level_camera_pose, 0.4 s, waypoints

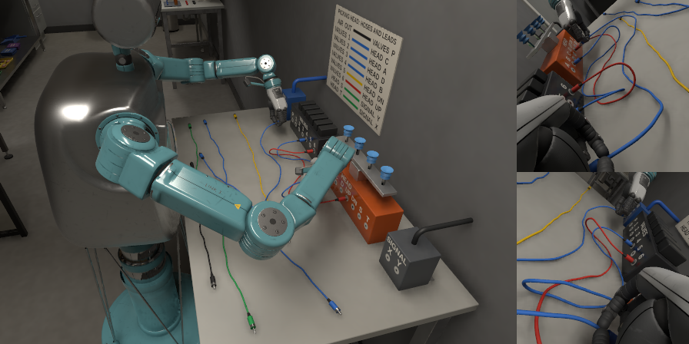R 171 664 806, 0 100 1, 1 -1 100, 0, tips 17 38 106, 19 53 108, 7 44 63. L 72 665 1189, 0 100 0, -49 0 87, 0, tips 17 -38 107, 19 -53 109, 7 -43 68. Base. Camera 716, 0 60 80, 100 0 0
R543666452500600501501499600000t500500500i500500500m500500500 L518666547500600500451500587000t500500500i500500500m500500500 B500500500

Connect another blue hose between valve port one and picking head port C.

R547669459500600501487499599000t502508497i501493496m500500501 L524670548500600500463500593000t501492496i501508495m500499499
